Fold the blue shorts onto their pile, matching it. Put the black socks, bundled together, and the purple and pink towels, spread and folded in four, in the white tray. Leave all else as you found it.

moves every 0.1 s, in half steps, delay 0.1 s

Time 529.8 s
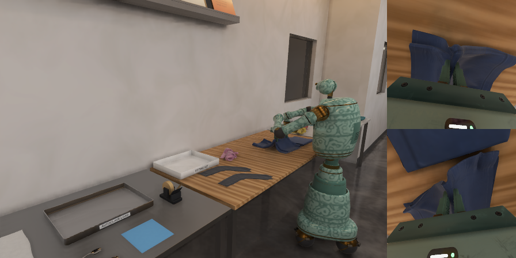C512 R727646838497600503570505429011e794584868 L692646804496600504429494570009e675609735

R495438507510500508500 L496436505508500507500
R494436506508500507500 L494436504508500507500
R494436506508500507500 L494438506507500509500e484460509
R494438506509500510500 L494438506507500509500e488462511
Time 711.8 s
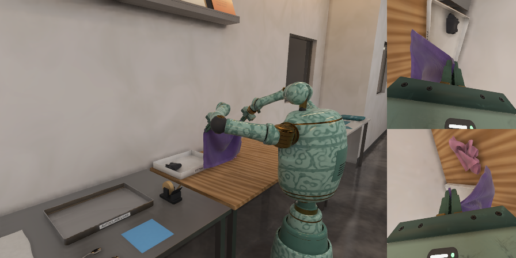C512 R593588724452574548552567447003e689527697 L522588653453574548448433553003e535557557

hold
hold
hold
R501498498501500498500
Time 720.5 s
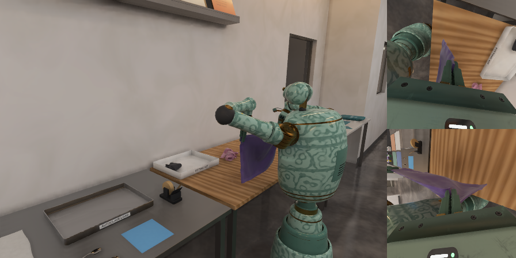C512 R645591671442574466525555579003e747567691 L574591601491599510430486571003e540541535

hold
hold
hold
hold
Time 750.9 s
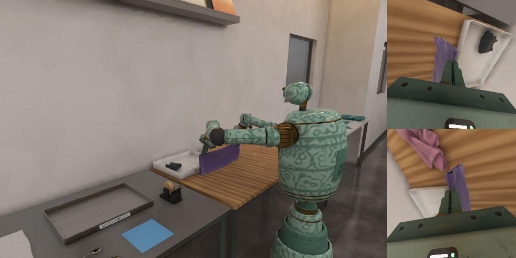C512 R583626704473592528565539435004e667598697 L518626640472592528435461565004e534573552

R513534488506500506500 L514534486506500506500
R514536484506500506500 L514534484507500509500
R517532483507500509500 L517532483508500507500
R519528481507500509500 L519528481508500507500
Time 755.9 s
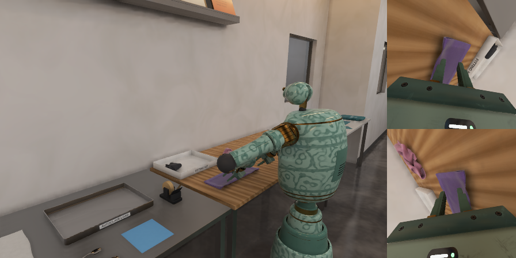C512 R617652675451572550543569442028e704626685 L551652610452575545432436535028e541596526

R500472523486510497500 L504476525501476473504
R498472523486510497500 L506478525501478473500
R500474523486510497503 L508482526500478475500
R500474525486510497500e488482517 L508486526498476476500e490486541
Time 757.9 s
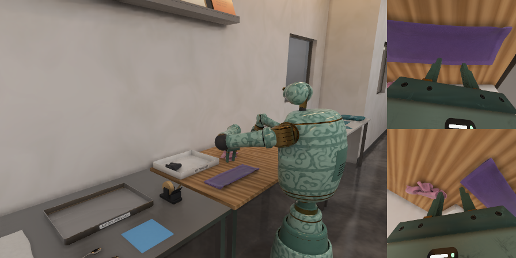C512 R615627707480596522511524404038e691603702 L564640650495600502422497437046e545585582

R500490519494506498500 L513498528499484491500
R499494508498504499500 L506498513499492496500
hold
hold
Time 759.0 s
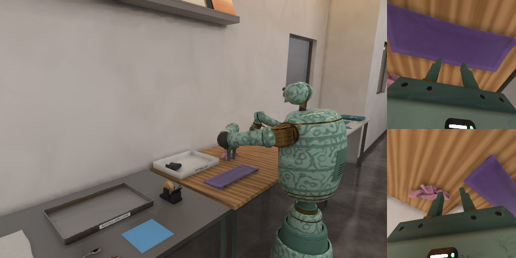C512 R615625710483597519507520402038e690601702 L567640656500600500429500430046e547585586

L505534498500500500504
L508554496
L508568494500500500504
L508572494
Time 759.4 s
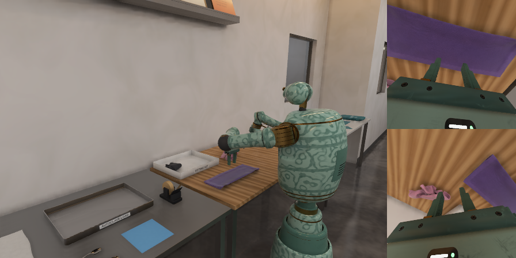C512 R615625710483597519507520402038e690601702 L568652655500600500429500430051e549592585

L510570495e517550495
L508554496
L505538498
L503518499
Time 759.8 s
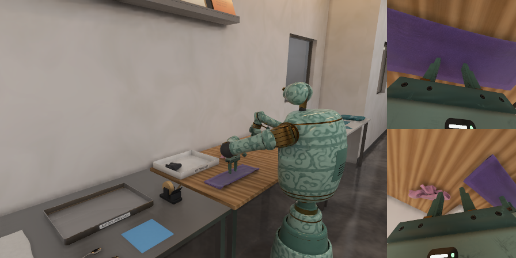C512 R615625710483597519507520402038e690601702 L569664654500600500429500430051e552600585

hold
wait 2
L501502498
L501506498
L500508500
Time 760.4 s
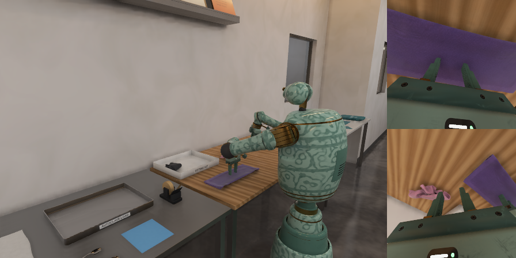C512 R615625710483597519507520402038e690601702 L570666654500600500429500430051e552601585

L500506500
L501506498
L501508498
L500508500
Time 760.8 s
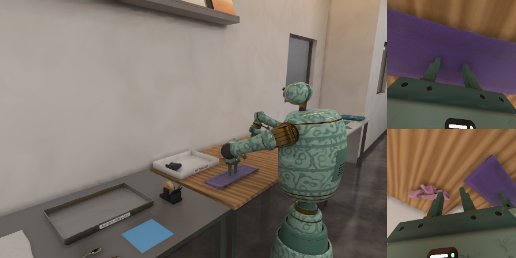C512 R615625710483597519507520402038e690601702 L569668654500600500429500430051e553602585

L502508501
L501508498
L501506498500500500497
hold
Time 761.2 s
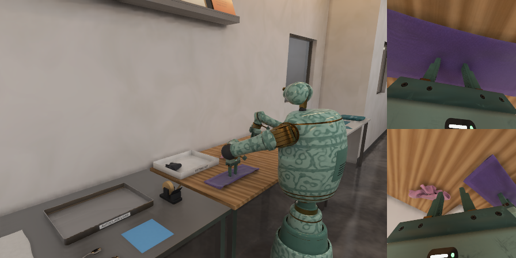C512 R615625710483597519507520402038e690601702 L569668654500600500429500430051e553602585

R500500500
L501506498
L501508498500500500494
hold
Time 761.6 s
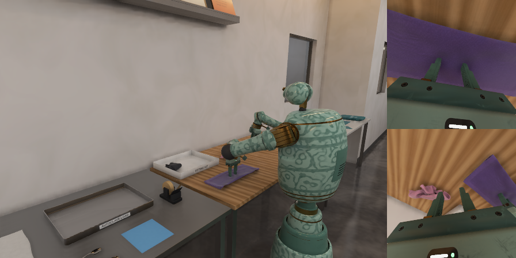C512 R615625710483597519507520402038e690601702 L570669654500600501429500430043e553602585

L501506498498500499495
hold
L501508498500500500495
hold
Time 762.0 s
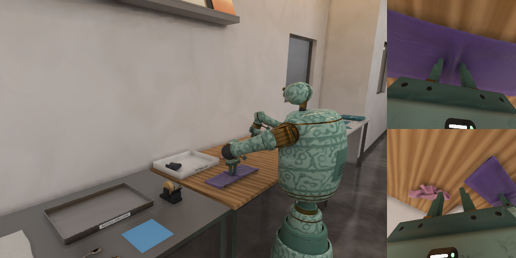C512 R615625710483597519507520402038e690601702 L570669654500600500429500430034e553602585

L501506498500500500495
hold
L499508497498500499495
hold
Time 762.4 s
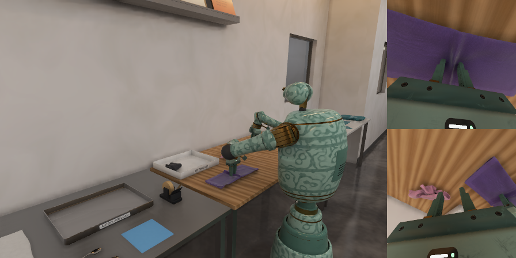C512 R615625710483597519507520402038e690601702 L570669654500600500429500430025e553602585

L499506497500500500494
hold
L501508498500500500495
hold
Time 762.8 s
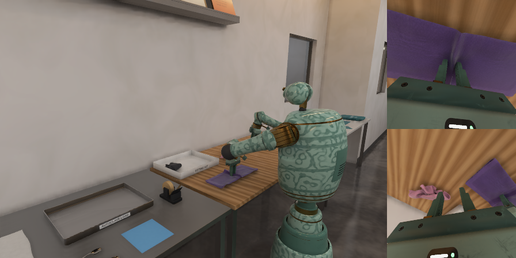C512 R615625710483597519507520402038e690601702 L570668654500600501429501430017e553603584

L501508498497500501492
L499508497497500501492
L500508500500500500494
L501506498500500500494
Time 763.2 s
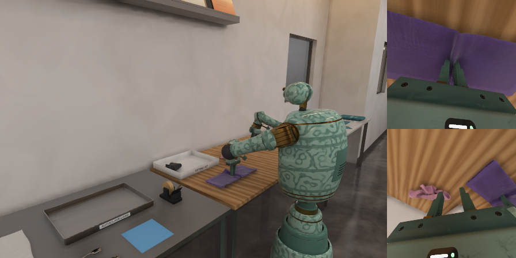C512 R615625710482597519507520402038e690601702 L570668654500600500429500430009e553602585

hold
L500508500
hold
hold
hold
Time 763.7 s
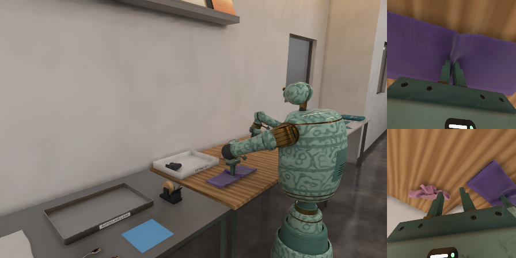C512 R615625710482597519507520402038e690601702 L570668654500600500429500430009e553602585

L500492500
L501480498
L501464498
L501450498
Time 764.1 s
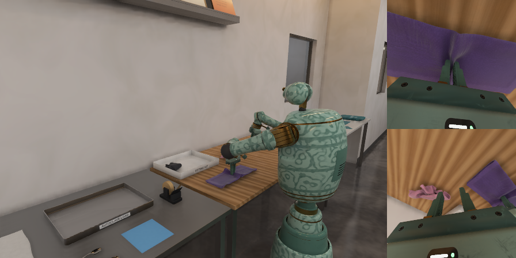C512 R615625710483597519507520402038e690601702 L570664654500600500429500430009e552600585

L500444500
L498442499
L499442497
L501444498
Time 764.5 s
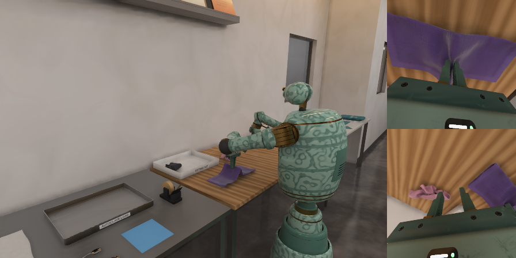C512 R615625710483597519507520402038e690601702 L569652654500600500429500430009e549593585

L500442500500502500500
L498440499500506500500
L496440499502508501500
L494440498501508503500
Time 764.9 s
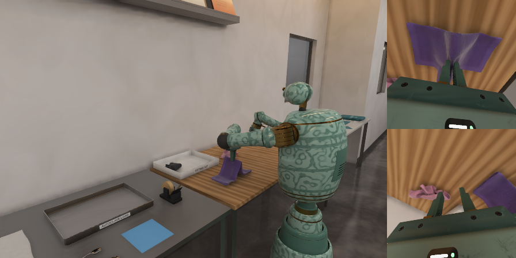C512 R615625710483597519507520402038e690601702 L569639654499600501426500432009e546585585

L494436500501510503500
L492438499501510503500
L492442499501510503500
L490444499502510501500
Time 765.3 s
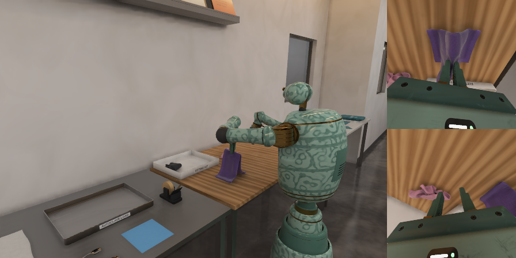C512 R615625710483597519507520402038e690601702 L567625654498600502422500438008e545576585

L490450499502510501500e497478497
L487458500501510503500
L485462499502516505500
L481466500502524507500
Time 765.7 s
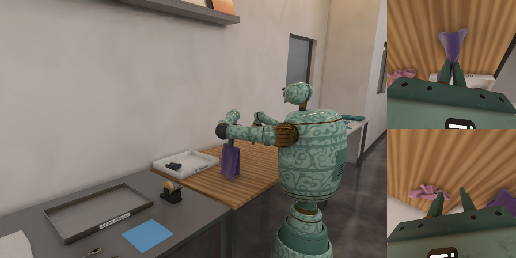C512 R615625710483597519507520402038e690601702 L564615654496600504416499445008e544571584

L477470500501528509500
L472470501503528510500
L468470501503528510500
L465474503503526510500
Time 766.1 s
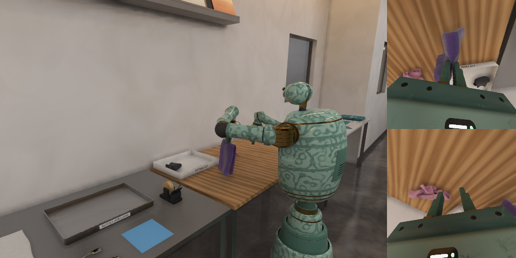C512 R615625710483597519507520402038e690601702 L558609654491599507407494464008e543569582

L463476504503526510500
L461476503503528510500
L463478504503528510500
L462480506503526510500
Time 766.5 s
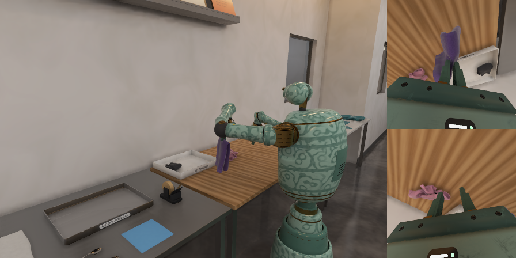C512 R615625710483597519507520402038e690601702 L549604655486598512402488484008e542569581

L461482508503528510500e499518497
L465486509503528510500
L467488510501526509500
L471490511500526511500
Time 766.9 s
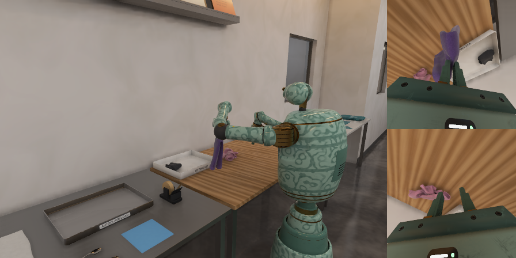C512 R615625710483597519507520402038e690601702 L541600657483597517402482503008e542572581

L473490512502526513500
L473490512502526513500
L473492512501526515500
L473494512501526515500
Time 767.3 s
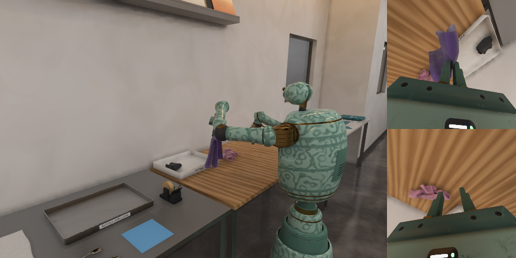C512 R615625710483597519507520402038e690601702 L535599660477595521407472522008e543574582

L473492512499524515500
L474492514499524515500
L474494514501526515500
L476494515501526515500
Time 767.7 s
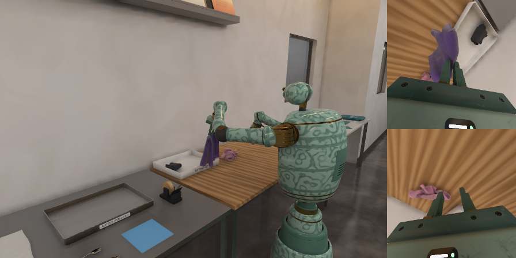C512 R615625710483597519507520402038e690601702 L528598663471592526416463540008e544576583

L476492515501524515500
L475494517501524515500
L475496517499526515500
L477496517499524515500
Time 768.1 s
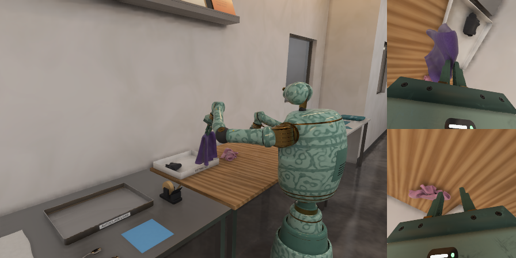C512 R615625710483597519507520402038e690601702 L523597667467589531430455554008e545578584

L485496514500518511500
L490496509501514509500
hold
hold
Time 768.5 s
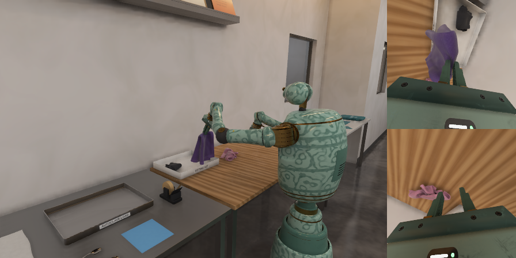C512 R615625710483597519507520402038e690601702 L520596669465587535438450561008e545579584

hold
hold
hold
hold
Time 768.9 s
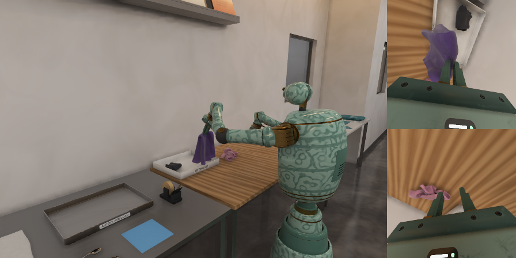C512 R615625710483597519507520402038e690601702 L520596669465587535438450561008e545579584

L500498500499502502500
hold
hold
hold
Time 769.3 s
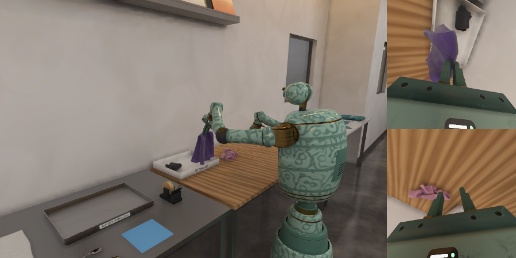C512 R615625710483597519507520402038e690601702 L520596669464587535439450561008e545579584

hold
hold
hold
hold
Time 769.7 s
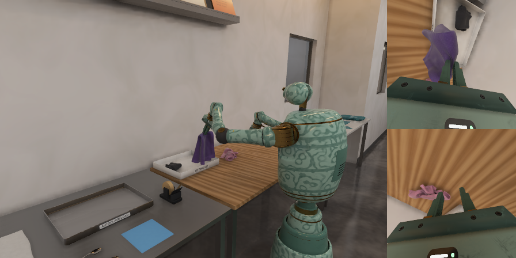C512 R615625710483597519507520402038e690601702 L520596669464587535439450561008e545579584

hold
hold
hold
hold
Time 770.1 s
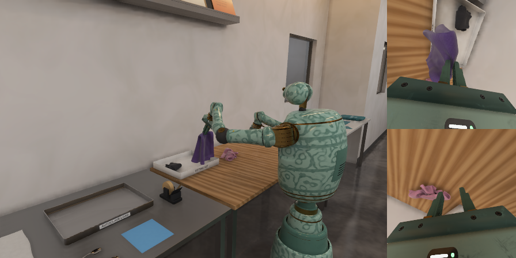C512 R615625710483597519507520402038e690601702 L520596669464587535439450561008e545579584

hold
hold
hold
hold
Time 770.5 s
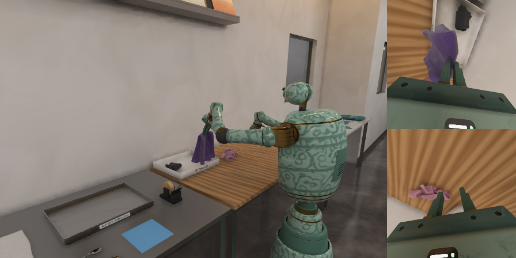C512 R615625710483597519507520402038e690601702 L520596669464587535439450561008e545579584

hold
hold
hold
hold
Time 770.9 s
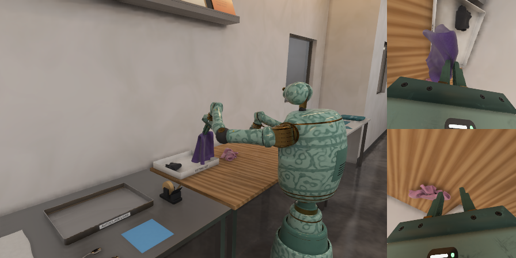C512 R615625710483597519507520402038e690601702 L520596669464587535439450561008e545579584

hold
hold
hold
hold
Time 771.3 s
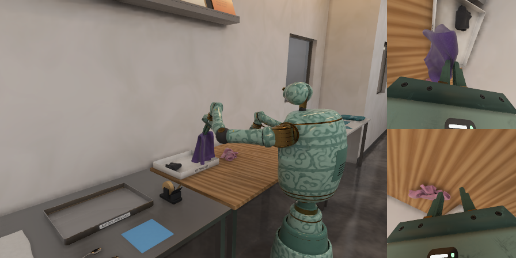C512 R615625710483597519507520402038e690601702 L520596669464587535439450561008e545579584

L501498496
L501498492500500500500 B501500499
L498498487 B502500496
L498500480500498500500 B504500493
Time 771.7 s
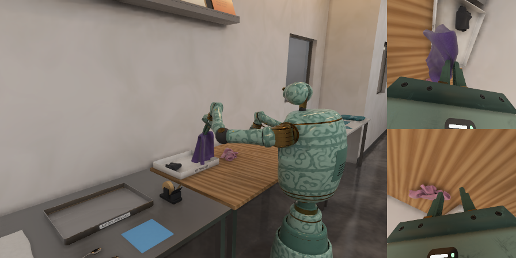C512 R615625711483597519506520402038e691601702 L520596669465587535439450562008e544579584

L497500473500496500500 B506500491
L495500466500496500500 B507500489
L496500458500496500500 B509499487
L496498452500494500500 B510499484
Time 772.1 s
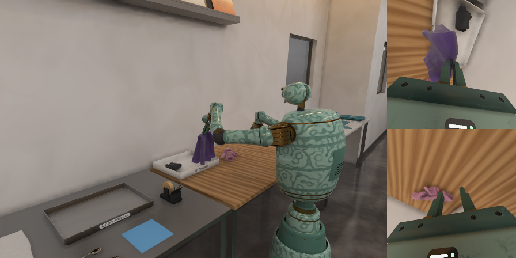C512 R618625715483597519503520402038e693601704 L520596668465587536439450561008e539580584

L495498449500494500500 B511499483
L495498443498494499500 B512500481
L492498438498492499500 B513500480
L491500435500492500500e482506449 B513499479
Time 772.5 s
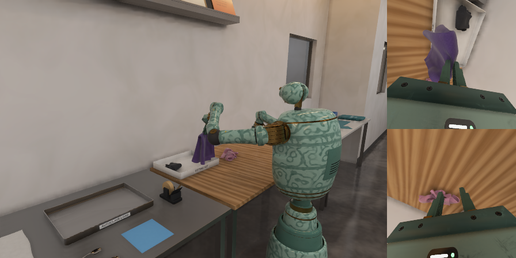C512 R622625721484597520497520402038e697601706 L520596669465587535439450561008e531581585

L492500433500492500500 B514499478
L494498434498492499500 B514499477
L492500432498490499500 B515499477
L490500431498490499500 B515499477
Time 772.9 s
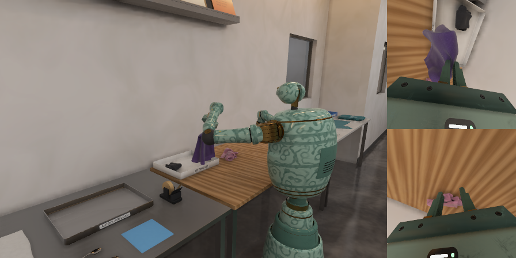C512 R628625729486597521490520403038e702601708 L520596669465586536439450561008e523581587

L492500433498492499500 B514499478
L494500434500492500500 B513499478
L495498437500492500500 B513500480
L493498442498494499500 B512500481
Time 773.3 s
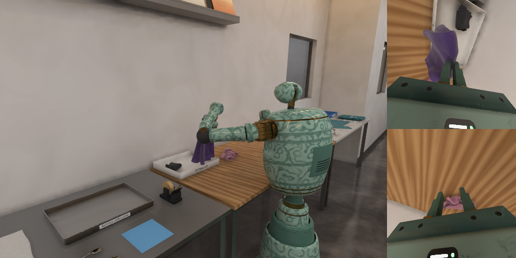C512 R635625736487597522484520403038e706601710 L520596669465586536439450561008e516579588

L491498446498494499500 B511499482
L493498453500494500500 B510499484
L498498459499494502500 B509500486
L496500463 B508500488
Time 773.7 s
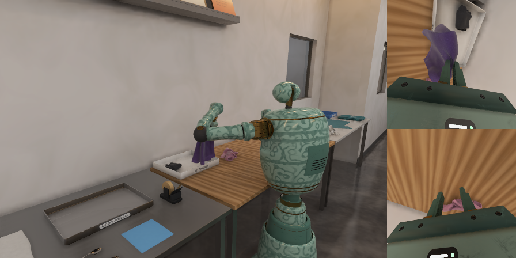C512 R640625740488597523479520404038e710601711 L520596669464587535439450561008e512577589

L496498469500498500500 B507500490
L497498478500498500500 B505500492
L498498487 B503500495
L501498492
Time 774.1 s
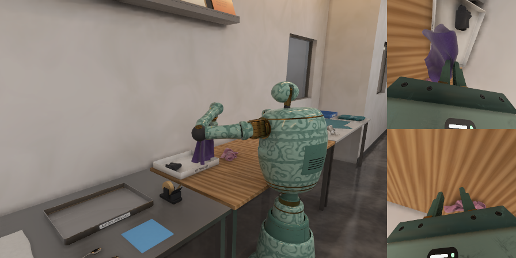C512 R642625743489597523476520405038e712601712 L520596670465586536439450561008e511576589

L501498496500500500500
hold
hold
hold
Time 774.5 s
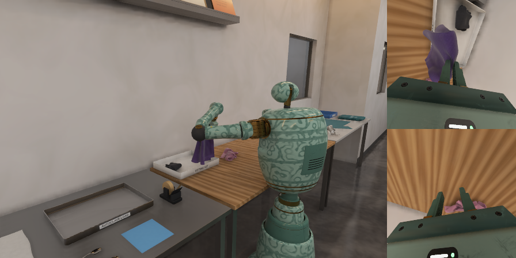C512 R642625743489597523476520405038e712601712 L520596669465587536439450561008e511576589

hold
hold
hold
hold
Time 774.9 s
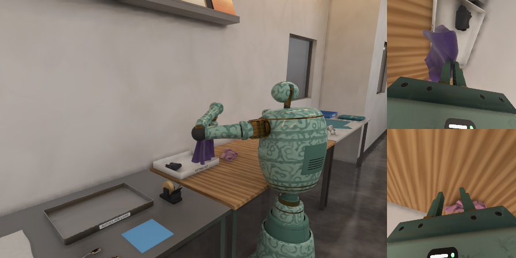C512 R642625743489597523476520405038e712601712 L520596669465587536439450561008e511576589

hold
hold
hold
hold
